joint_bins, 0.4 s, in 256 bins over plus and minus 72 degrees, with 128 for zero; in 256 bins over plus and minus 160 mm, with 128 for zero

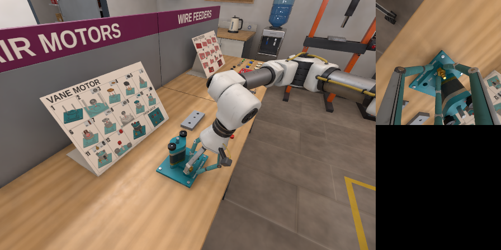R joints 88 50 -85 110 -110 80 -128, 565 -142 891, 35 5 -94, 92 15 35, 31, tips 0 -22 199, 19 11 200, -19 11 199. Torso joints 312. Base. Camera 442 228 1377, 29 -74 -61, -92 -40 4

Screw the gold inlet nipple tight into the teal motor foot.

129 126 128 125 130 131 127 46 128 130 127 125 126 127 130 126 127 128 128 128 128
